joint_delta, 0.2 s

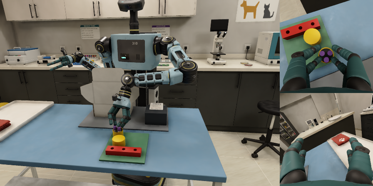R joints -21 -5 82 138 -83 73 -116, 292 -479 300, 100 0 -7, -3 -92 -38, 112, tips 19 -66 131, 19 66 131, -19 66 131, -19 -66 131. L joints 61 40 -84 110 34 -72 160, 521 107 78, 54 -5 -84, -9 -100 0, 26, tips 19 21 131, 19 -21 131, -19 -21 131, -19 21 131. Torso joints 741. Base. Camera 1207 529 514, -87 -37 -33, -39 92 -2

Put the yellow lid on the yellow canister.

L530487525474576459506536t500518500i500481500m500481500r500519500 B500500500
